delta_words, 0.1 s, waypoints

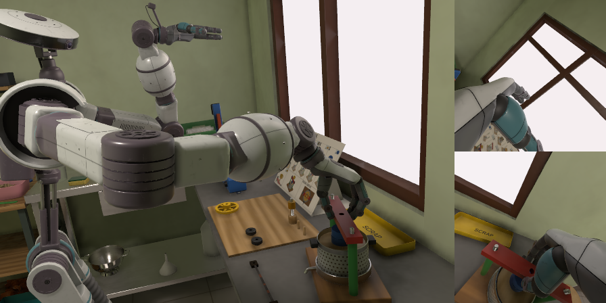R 259 437 891, 0 100 -1, 100 0 -7, 33, tips 21 30 153, 33 83 154, 9 84 154. L -54 -89 1429, 92 17 -36, -36 -3 -93, 119, tips 21 14 152, 30 -130 154, 6 -130 154. Base. Camera 631, -3 26 97, 99 11 0

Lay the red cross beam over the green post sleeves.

R right 0 close 13t500499500i500501500m500501500 L right 0i500500500m500500500 B499500500
